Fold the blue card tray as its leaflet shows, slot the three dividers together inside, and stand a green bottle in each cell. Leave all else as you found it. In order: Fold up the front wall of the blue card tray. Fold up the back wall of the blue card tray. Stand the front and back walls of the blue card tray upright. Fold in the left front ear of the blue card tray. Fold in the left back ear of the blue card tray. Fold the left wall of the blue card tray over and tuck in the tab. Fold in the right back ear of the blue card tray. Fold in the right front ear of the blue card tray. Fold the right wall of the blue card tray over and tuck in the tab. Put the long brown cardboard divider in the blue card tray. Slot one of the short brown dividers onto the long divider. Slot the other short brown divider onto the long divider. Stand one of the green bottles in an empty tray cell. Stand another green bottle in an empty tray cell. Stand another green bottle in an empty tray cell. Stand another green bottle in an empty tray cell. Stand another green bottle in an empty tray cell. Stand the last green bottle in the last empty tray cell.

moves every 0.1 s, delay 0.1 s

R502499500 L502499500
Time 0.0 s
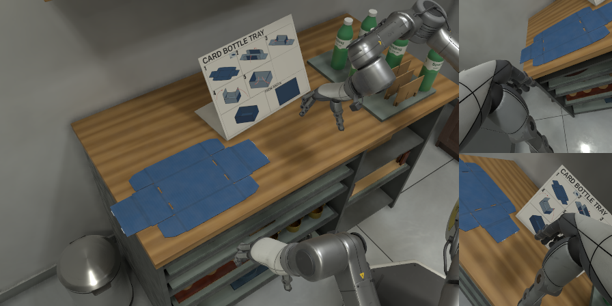C549 R573727479500600500419500559103t509490633i525612635m507613635r489613631e647677533 L527736364500600500581500441104t509510633i525388635m506387635r489387631e590731286

R502498500 L502497500
R501493500e499495499 L501493500e499493500
R501487501e499489500 L501487500e499487500
R502481501e499483500 L502481500e499482501
R502477500e499479500 L502476500e499478501
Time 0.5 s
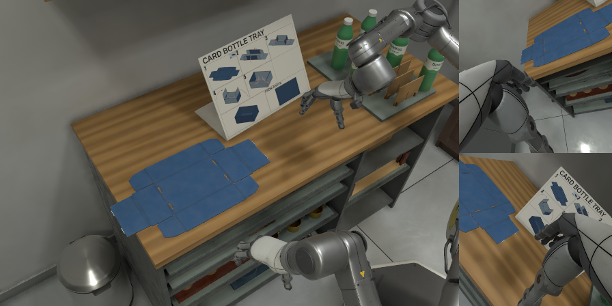C549 R573724479500600500419500559103t509490633i525612635m507613635r489613631e648675533 L527734364500600500581500441104t509510633i525388635m506387635r489387631e590728286

R502472500e499476499 L502471500e498474501
R502473500e499476499 L502472500e498474501
R502474500e499477499 L502474501e498475500
R501478500e499480499 L501478501e499477500
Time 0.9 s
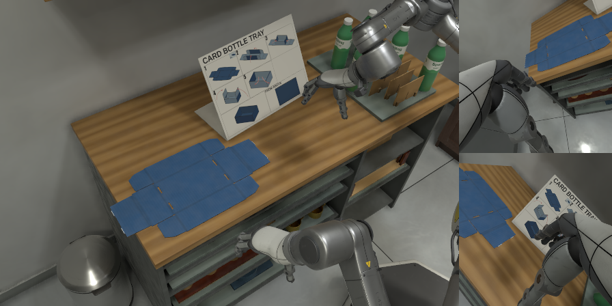C549 R573714479500600500419500559103t509490633i525612635m507613635r489613631e648665533 L527723364500600500581500441104t509510633i525388635m506387635r489387631e590719286

R501480500e499482499 L501480500e499480500
R502481500e499483499 L502481500e499482501
R502481500e499483500 L502480500e499481501
R502480500e499482500 L502480500e500480500
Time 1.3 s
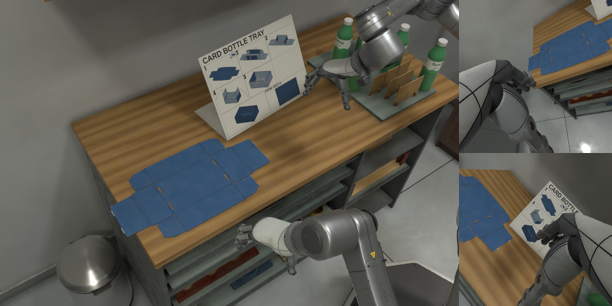C549 R573705479500600500419500559103t509490633i525612635m507613635r489613631e648657533 L527715364500600500581500441104t509510633i525388635m506387635r489387631e590710286

R502481500e498482500 L502480500e500480500
R502478500e499480500 L502478500e499478501
R501478500e499479499 L501477500e499478501
R501479501e499480499 L501478500e499479501
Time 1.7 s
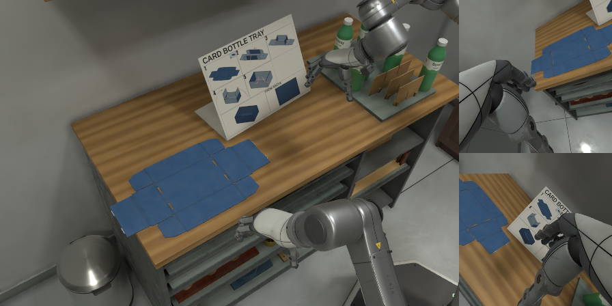C549 R573697479500600500419500559103t509490633i525612635m507613635r489613631e648648533 L527707364500600500581500441104t509510633i525388635m506387635r489387631e590702286

R502479501e499481500 L502478501e499479501
R502477500e499479500 L502477501e499477500
R502477500e499479499 L502477500e499477500
R502479500e499481499 L502479500e500479500
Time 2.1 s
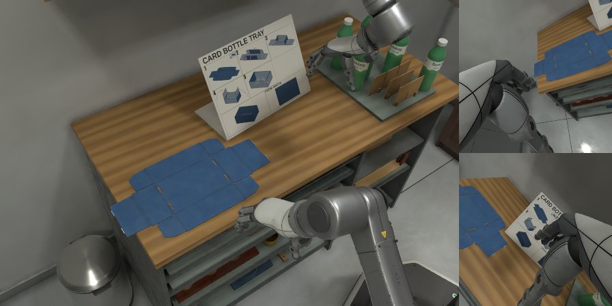C549 R573689479500600500419500559103t509490633i525612635m507613635r489613631e648639533 L527699364500600500581500441104t509510633i525388635m506387635r489387631e590693286

R502484500e498484500 L502483500e501482500
R502490500e498488500 L502489500e501487500
hold
hold
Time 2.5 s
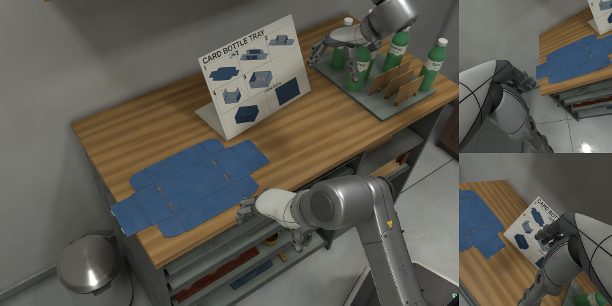C549 R573682479500600500419500559103t509490633i525612635m507613635r489613631e647632533 L527691364500600500581500441104t509510633i525388635m506387635r489387631e590685286

hold
hold
hold
hold
B501504498
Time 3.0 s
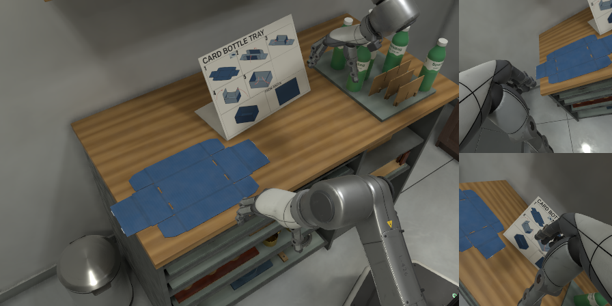C549 R573682479500600500419500559103t509490633i525612635m507613635r489613631e648632533 L527691364500600500581500441104t509510633i525388635m506387635r489387631e590685286

B503510496
B504517494
B506524492
B507530489
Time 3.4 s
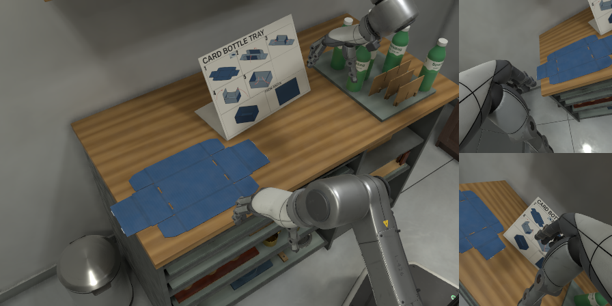C549 R571682478500600500420500560103t509490633i525612635m507613635r489613631e646632531 L524691364500600500580500440104t509510633i525388635m506387635r489387631e586686285

B509535487
L501499500 B510541485
B512546483
B513551481
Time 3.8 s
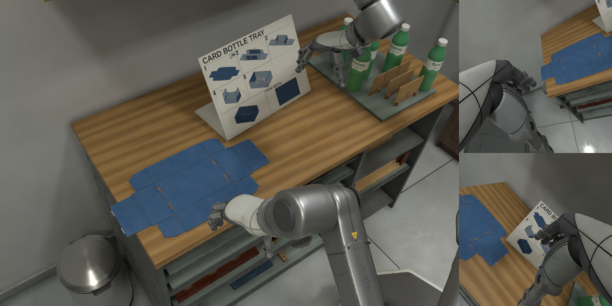C549 R562682473500600500422500563103t509490633i525612635m507613635r489613631e639632523 L511691360500600500578500437104t509510633i525388635m506387635r489387631e571686279

B514554480
B515558479
B516561478
B517564477
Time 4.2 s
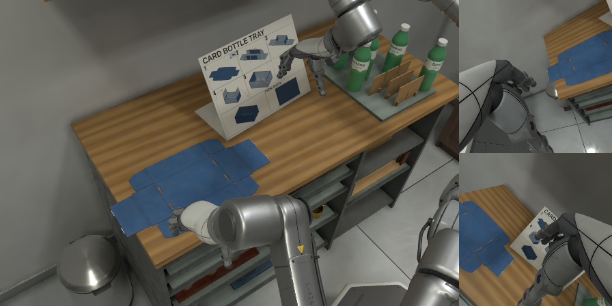C549 R548682466500600500426500567103t509490633i525612635m507613635r489613631e628632512 L491691356500600500574500433104t509510633i525388635m506387635r489387631e546685272

R501499500 B517564476
B517565476
B517565476
B517565476
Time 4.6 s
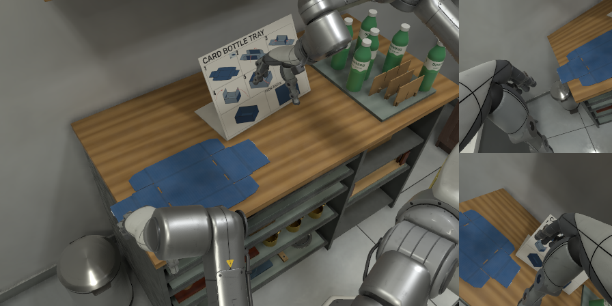C549 R531682458500600500431500572103t509490633i525612635m507613635r489613631e614632499 L466691353500600500569500428104t509510633i525388635m506387635r489387631e515685265

B517564476
B516561477
B516558479
B515555480
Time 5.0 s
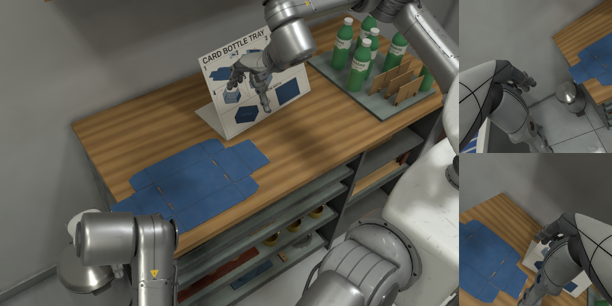C549 R516681453500600500435500576103t509490633i525612635m507613635r489613631e599632487 L445691352500600500565500424104t509510633i525388635m506387635r489387631e485685261

B514552481
B512548482
B511543484
B509537486
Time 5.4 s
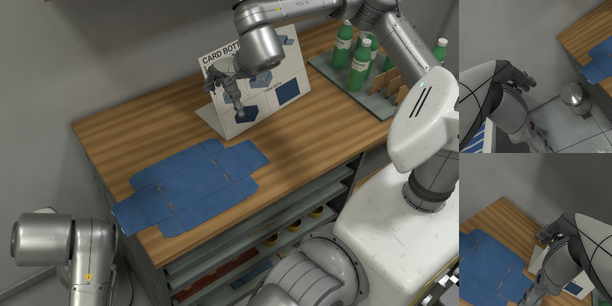C549 R501682448500600500440500580103t509490633i525612635m507613635r489613631e587632478 L424691352500600500560500420104t509510633i525388635m506387635r489387631e459685259

B508531489
B506526491
B505519493
B503512495
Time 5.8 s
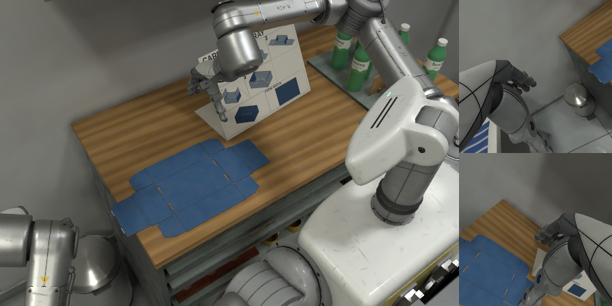C549 R490682446500600500443500582103t509490633i525612635m507613635r489613631e578632473 L409691352500600500557500418104t509510633i525388635m506387635r489387631e443685258

B502506498
hold
hold
hold
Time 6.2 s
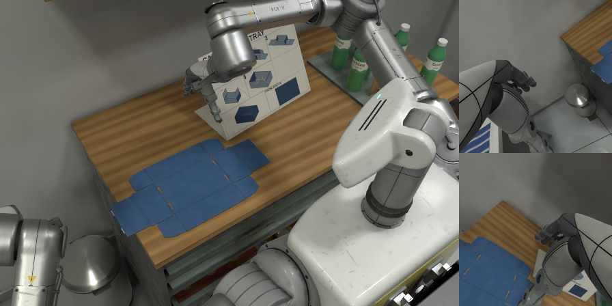C549 R488682445500600500444500583103t509490633i525612635m507613635r489613631e576632471 L406691352500600500556500417104t509510633i525388635m506387635r489387631e439685258

hold
hold
hold
Li498500500m499513500r500505501
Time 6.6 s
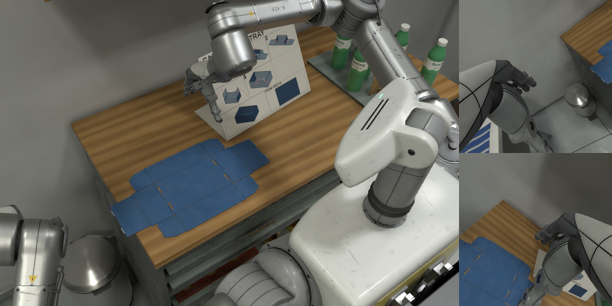C549 R487682445500600500444500583103t509490633i525612635m507613635r489613631e576632471 L406691352500600500556500417104t509510633i525388635m506387635r489387631e439685258

Li495500500m499542489r499529498
Li493500500m499560463r499563474
Li494500500m501548448r501562447
Li496500500m501523458r505534447
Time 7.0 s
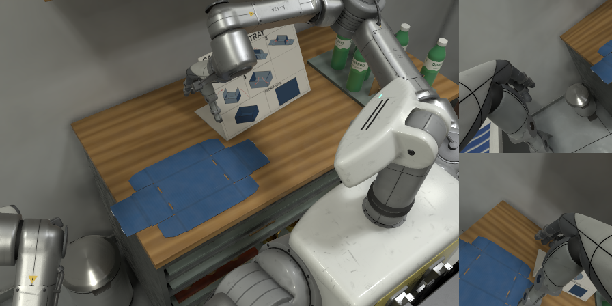C549 R488681445500600500444500583103t509490633i525612635m507613635r489613631e576632471 L406691352500600500556500417085t509510633i520388635m506430623r484421628e439685258

Lm501505481
Lm500501494r499501488
Lm500500498r500501495
hold
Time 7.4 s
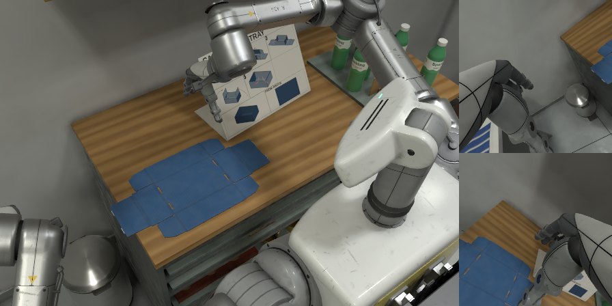C549 R487682445500600500444500583103t509490633i525612635m507613635r489613631e576632471 L406691352500600500556500417073t509510633i516389635m506453581r489456574e439685258

Ri498500500m499486499r500495501
Ri495500500m498458489r499471498
Ri493500500m499440463r499437474
Ri494500499m501452449r501438447
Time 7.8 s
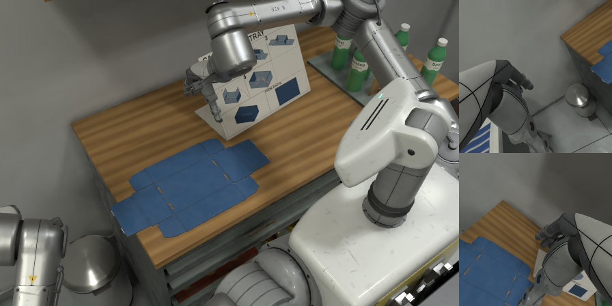C549 R488682445500600500444500583097t509490633i523612635m505595634r488604632e576632471 L406691352500600500556500417073t509510633i516390635m506453580r489456571e439685258

Rm502477458r505466447
Rm501495480r503493469
Rm501499494r499498490
Rr500499495
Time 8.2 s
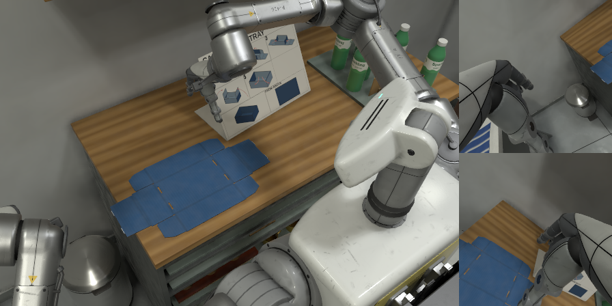C549 R488681445500600500444500583071t509490633i517608636m507547582r489544577e576632471 L406691352500600500556500417073t509510633i516390635m506453580r489456571e439685258

hold
R502501496497500501500
R502505489492501503500e502506503
R502509481485502505500e505510505
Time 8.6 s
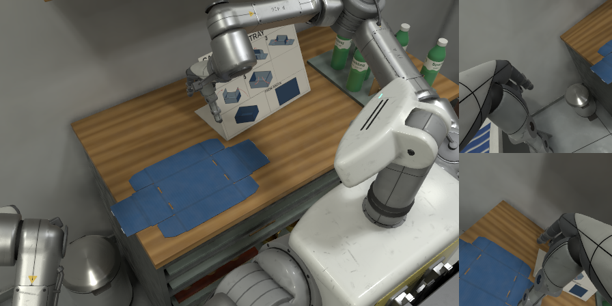C549 R488682445500600500444500583071t509490633i517608636m507547580r489543572e576632471 L406691352500600500556500417073t509510633i516390635m506453580r489456571e439685258

R502511473478504506500e507514507
R503509464470506508500e509520508
R503505455463509509500e513523510
R504498450455513508500e516528511
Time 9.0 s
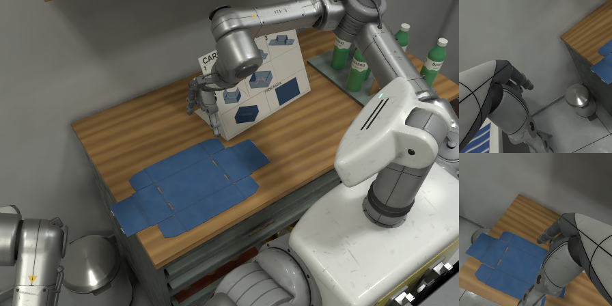C549 R487686433491595470447521582071t509490633i517608636m507547580r489543572e579637474 L406691352500600500556500417073t509510633i516390635m506453580r489456571e439685258

R505487447448517507500e519533512
R505474451441520505500e524535512
R505460460435523501500e527537511
R503449474430526497500e528541509
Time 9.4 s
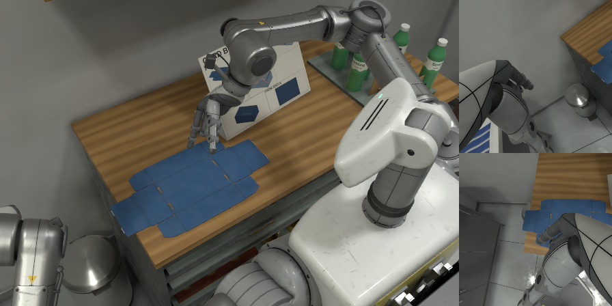C549 R488680409470553421461569561071t509490633i517608636m507547580r489543572e587648478 L406691352500600500556500417073t509510633i516390635m506453580r489456571e439685258

R500442494427528493500e529545508
R497440519423530489500e533547505
R495447544421531486500e533546502
R494463567420531483500e534548499
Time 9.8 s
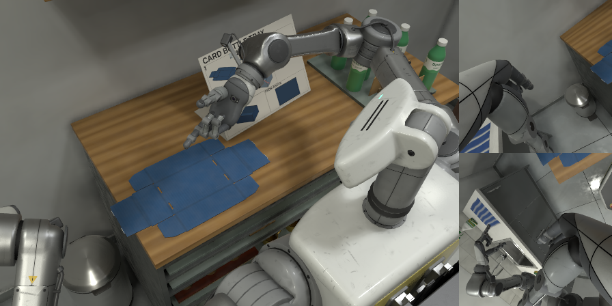C549 R486657404441482422478597494071t509490633i517607636m507547580r489543572e599663481 L406691352500600500556500417073t509510633i516390635m506453580r489456571e439685258

R496486584420531480500e534548496
R500511594420531478500e534545493
R506538595422531477500e535541491
R514562589425531476500e534538489
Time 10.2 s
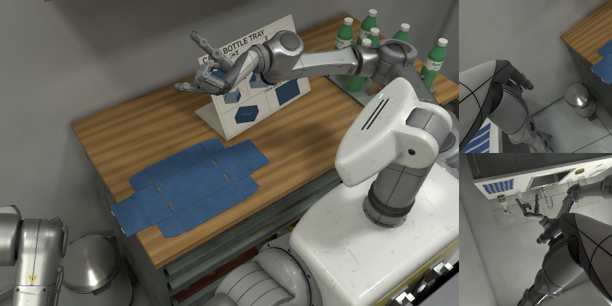C549 R481646442408462512474534409071t509490633i517607636m507547580r489543572e614678481 L406691352500600500556500417073t509510633i516390635m506453580r489456571e439685258

R523585579429531475500
R533598564434531474500
R542606548439531474500e530528485
R548607532445530474500e527526485
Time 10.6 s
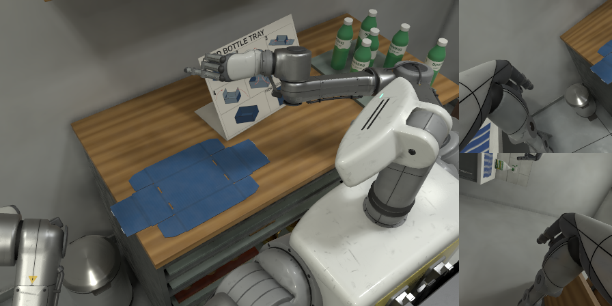C549 R490680477424534555435462434071t509490633i517607636m507547580r489543572e628691476 L406691352500600500556500417073t509510633i516390635m506453580r489456571e439686258

R552603517452528474500e524523485
R554594506458526475500e521518486
R553581497464523477500e518516487
R547566491471518479500e514512490
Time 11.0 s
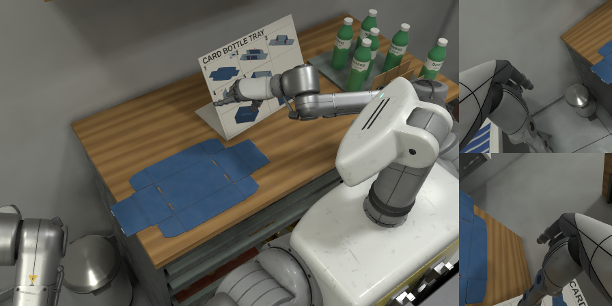C549 R511725485465588531406465494071t509490633i517608636m507547580r489543572e640700470 L406691352500600500556500417073t509510633i516390635m506453580r489456571e439685258

R539550489478514483500e510507493
R528533491485510488500e506505495
R517518494492506492500
R508507497497502496500
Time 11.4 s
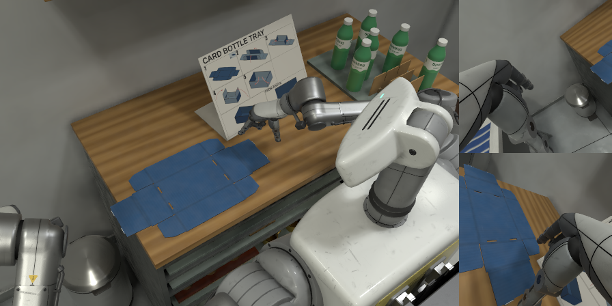C549 R527747481490599506403489521071t509490633i517607636m507547580r489543572e645705466 L406691352500600500556500417073t509510633i516390635m506453580r489456571e439685258

hold
hold
hold
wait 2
R501498499
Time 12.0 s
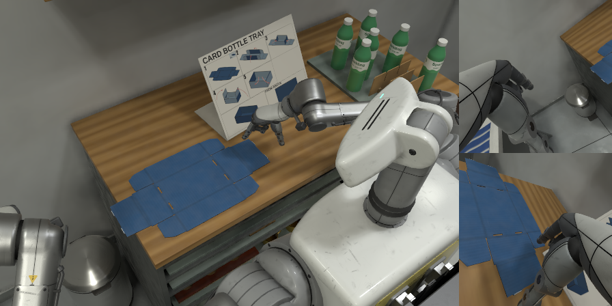C549 R530750480495600501403495524071t509490633i517608636m507547580r489543572e646705466 L406691352500600500556500417073t509510633i516390635m506453580r489456571e439685258

hold
hold
R502499499
hold
R499500499500499500500t500504501i499501500 L502500501t501496501i500502501
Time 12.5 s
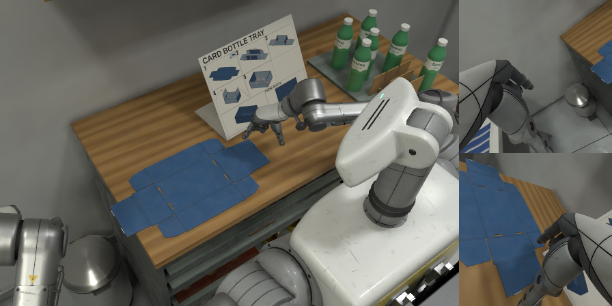C549 R530750480495600501403495524071t509490633i517608636m507547580r489543572e646704466 L406691352500600500556500417073t509510633i516390635m506453580r489456571e439685258

R487502498500494500500t501507501i499498500 L504508508500501500500t501493501i500505501
R473505496500488500500t502510501i500494500 L507519516t502490500i500508500
R463508494500484499500t502510500i500491500 L509530525501502501500t502490500i500510500
R457509493500482499500t501510500i500490500 L511537531502503501500t502490500i500510500
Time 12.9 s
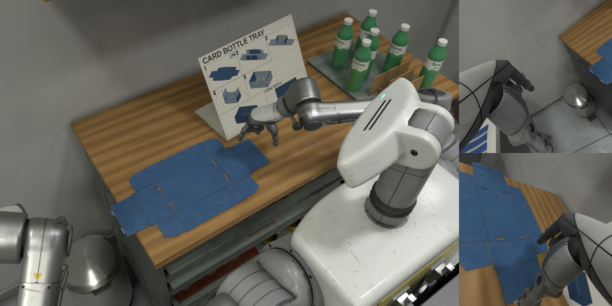C549 R525751479495600501401495516062t510497634i516605636m507547580r489543572e640705468 L407695356500600500556499417062t510503634i516395636m506453580r489456571e439686259

R456508492500481499500t502509497i500490496 L513540534502504501500t502490497i500510497
R456508492501480500500t502510494i500490493 L514541535502504501500t503489493i500510493
R457508492501480500500t502510491i500491491 L515541535502503501500t503490490i500510490e493525522
R457508492500481500500t502510490i500491491 L517541536503503500500t502490491i500509491
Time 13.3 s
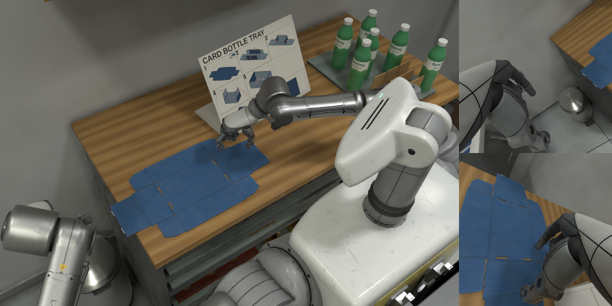C549 R509754476497600500400497492045t512508633i516592634m507547580r489543572e620704473 L411709368499600500552501415044t512491633i516408634m506453580r489456571e436689264

R457507493500481499500t502506495i500496495 L521540536503503500500t501493497i500502500
R456508493500481499500t500502497i500496497 L524538535502503501500t500491500i501509499m500500498r500500498
R456508492501480500500t500501499i500497499 L529535535502504501500t500503500i500502498m501500500r500501500
R458508492501481500500 L533532534502504501500t500502498m500500501r500500501
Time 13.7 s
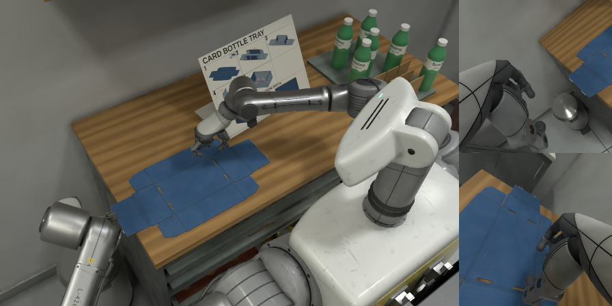C549 R487759473499600499408499461029t514519623i516582624m507547580r489543572e597701473 L419729385499600502548503412027t515479624i517417627m506453580r489456571e434702275

R462506493501483500500t500502500 L535529531502503501500t500502498i500499498m500500501r500500501
R469504494500486500500t500503500 L535525528502503501500t500498499
R483502496501492500500i501496499m500500499r500500499 L537522526502503500500t500495500i501507499m500500499r500500499
R495500498t500499500i500499500m499500500 L539520525502503500500t501487498i502514496m500500497r500500497
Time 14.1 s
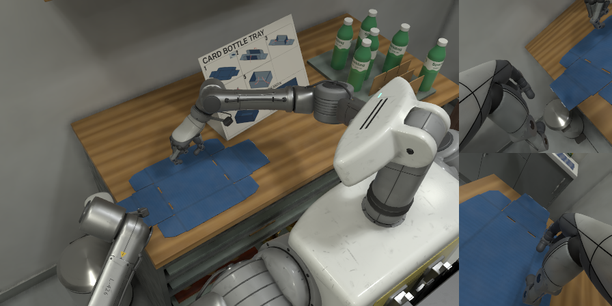C549 R471762470500600499421499439026t515520622i517579623m507547580r489543572e574700467 L432741398498600504544505410027t515480622i517420623m507453580r489457572e437717288

Rt500500499 L542518525t500500499i499500500m500500501r500499500
Rt500501500i499502501 L545517525501503501500t500502500i499494501m500500501r500500501
R502499500500500500500r500500501 L546517525501503500500t499506501
Ri500501500 L548516524501503500500
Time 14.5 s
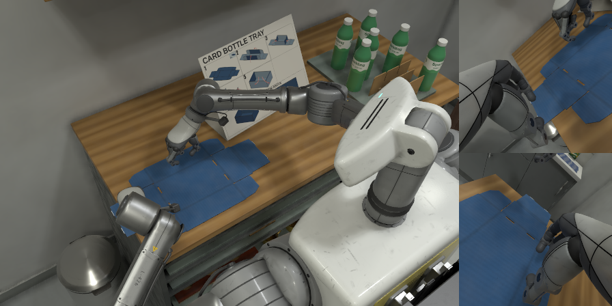C549 R469763470500600500422500438025t515521622i517578623m506547580r489543571e571699466 L448750409497600506540507409021t515476621i517424623m507453580r489456571e442729300

L550516524501503500500
L551515524
L552515524501502500500
L551514524501503501500
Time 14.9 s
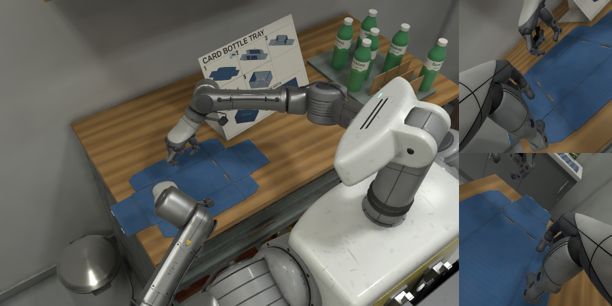C549 R469763469500600500422500437024t515522622i517579623m506547580r489543572e571699466 L468757419498600507537507407025t515478622i517421623m507453580r489457571e452741314

L549514523501503501500
L546513522501503500500e524513529
L538511517501502500500e519508523
L529508513501502500500
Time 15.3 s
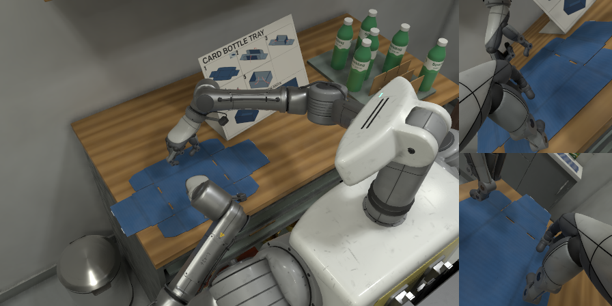C549 R469763470500600500422500437024t515522622i517579623m506547580r489543572e571699466 L488763429497600508533509406025t515478622i517421623m507453580r489457571e463748327

L516504506
L506501501
hold
hold
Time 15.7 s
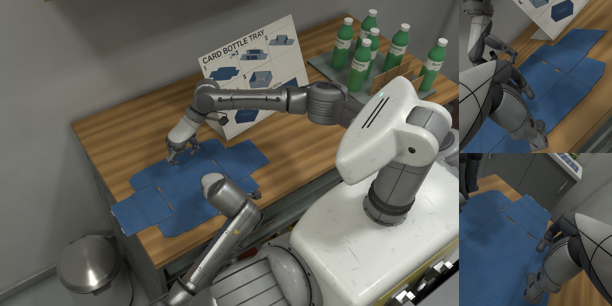C549 R470763470500600500422500437024t515522622i517579623m506547580r489543572e571699466 L496765433497600509532510406025t515478622i517421623m507453580r489457571e468750332

hold
hold
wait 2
L501498499
hold
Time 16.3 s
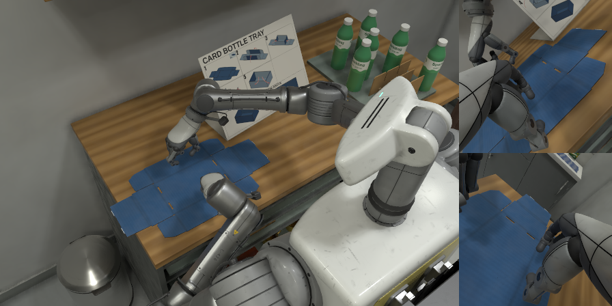C549 R469763470500600500422500437024t515522622i517579623m506547580r489543572e571699466 L496765433497600509532510406025t515478622i517421623m507453580r489457571e468750331

hold
hold
R501510499 L501509499
R502522499 L501518499
R502529498 L501522499
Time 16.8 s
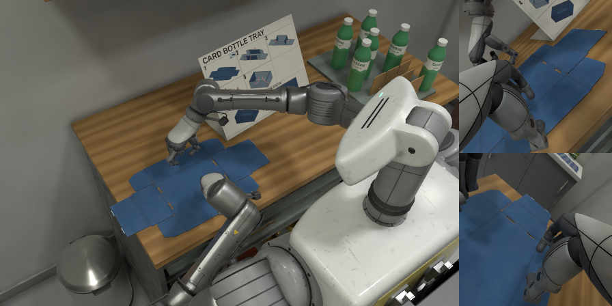C549 R469764470500600500422500437024t515522622i517579623m506547580r489543572e571700466 L496766433497600509532510406025t515478622i517421623m507453580r489457571e468750331

R501527498 L501519499
R501523499 L501511499
R501519500 L501504499
R501516499
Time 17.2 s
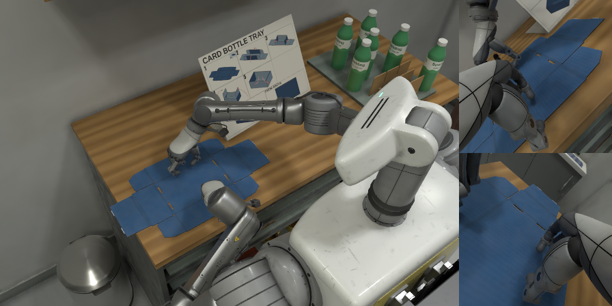C549 R470775469500600500422500437024t515522622i517579623m506547580r489543572e568706462 L496774433497600509532509406025t515478622i517421623m507453580r489457571e469751328

R501515499
R502514499
L499500501
Rt500504501i500498501m501500499r500500499
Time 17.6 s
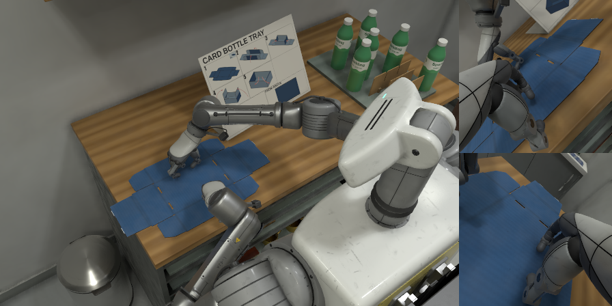C549 R469778469499600500422499438025t515521621i517579621m506547580r489543572e567707460 L497774432497600509532510406025t515478622i517421623m507453580r489457571e470751328

Rt500507501i500495501m501500497r500500497
Rt501510500i501493500
Rt501510500m500500496r500500497
Rt500508500i501493500m500500497r500500497
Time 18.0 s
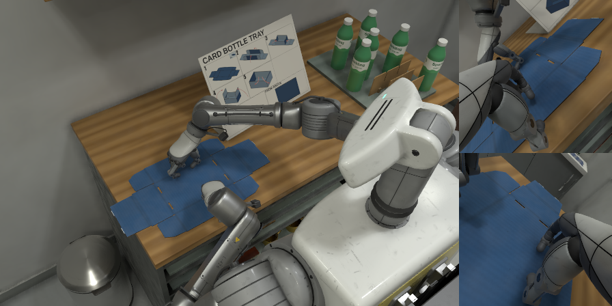C549 R469779469499600500422499437023t515523620i517578621m507547578r489543569e566707460 L496774433497600509532510406025t515478622i517421623m507453580r489457571e469751328

Rt499504502i500496502m500500497r500500497 L500499501
Rt499501502i500499502m500500497r500500497
Rt499499503i499501503m500500497r500500497
Rt499498503i499502503m500500497r500501498 L500500500
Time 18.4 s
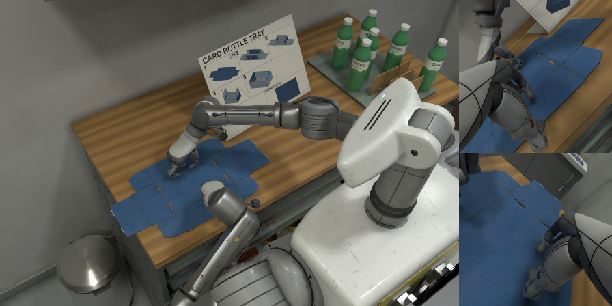C549 R469779469499600500422499437016t516528619i518574620m507547574r489543566e566707460 L496774433497600509532510406025t515478622i517421623m507453580r489457571e469751328

Rt499497503i499503503m500501499r500502499
Ri499504503m500500502r500501501 L499505501
Rt499496502m500500504r500500503 L499514503
Rm500500504r500499503 L498516504
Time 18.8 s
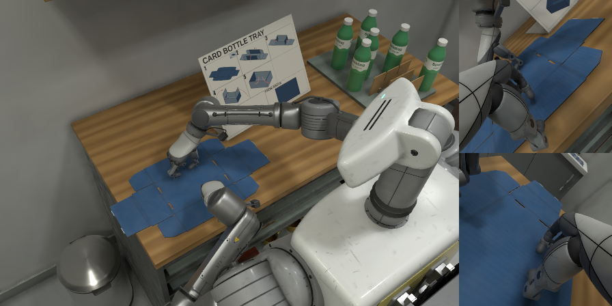C549 R469779469499600500422499437016t516528619i518574620m507547572r489545564e566707460 L496775433497600509532510406025t515478622i517421623m507453580r489457571e469751328

Rm500500503r500499503 L497510505
Rt499495503m500500502r500500502 L496503506
Rm500500502r500500502 L495503507
L494502508t500499501
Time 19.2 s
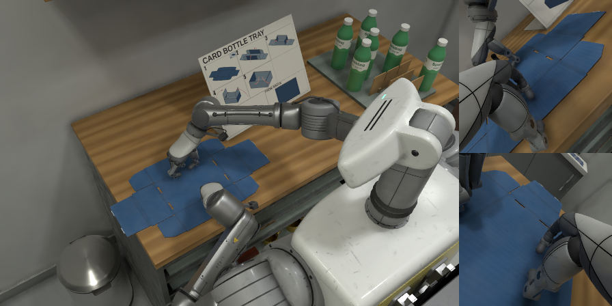C549 R469779469499600500422499437016t516528619i518574620m507547576r490544568e566707460 L495778435497600509532509406025t515479621i517421623m507453580r489457571e470752328

Rr500500501 L493502508e495497506
Rm500500501r500500501 L493500506t501494501e494497505
L494498504t502490501e495497503
L494495503t502487501
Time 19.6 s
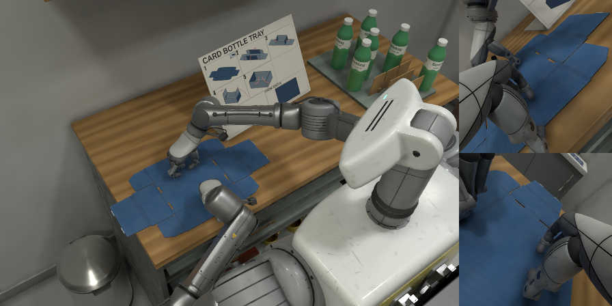C549 R469779469499600500422499437016t516528619i518574620m507547578r489544569e566707460 L494778437498600508532509406033t514486622i517421623m507453580r489457571e469751330

L495492503t503485500
L495487503t503483498
L495483505t503481497
Rm500500501r500500501 L493481509t504480496
